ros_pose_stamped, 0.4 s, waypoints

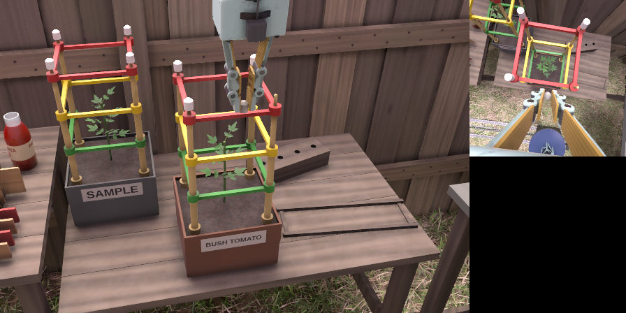R 547 -614 528, 8 -15 -99, -85 -53 2, 18. Base. Camera 289 210 1000, 26 -77 -58, -95 -32 1
pose: {position: {x: 0.5468, y: -0.6144, z: 0.5285}, orientation: {x: 0.871, y: -0.484, z: 0.071, w: 0.049}}
gripper: {position: 0.0183}
base: {forward: 0.0000, left: 0.0000, turn_left: 0.000}

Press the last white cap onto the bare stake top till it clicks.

pose: {position: {x: 0.5106, y: -0.6829, z: 0.5611}, orientation: {x: 0.871, y: -0.484, z: 0.073, w: 0.043}}
gripper: {position: 0.0000}
base: {forward: -0.0001, left: 0.0000, turn_left: 0.000}
